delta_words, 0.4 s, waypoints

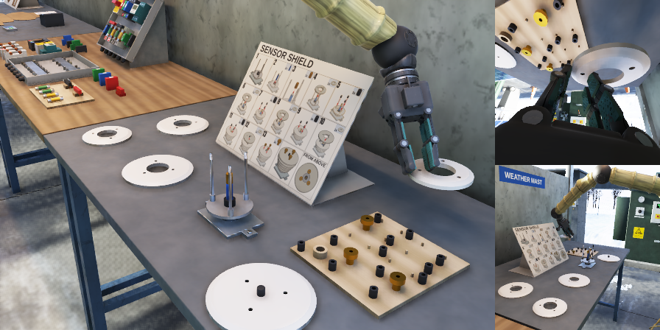R 318 397 844, 13 77 -63, 99 -13 5, 30. Camera 555, 0 43 90, 100 0 0

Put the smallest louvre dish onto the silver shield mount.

R left 40 up 20 cw 27 tipleft 1 close 10
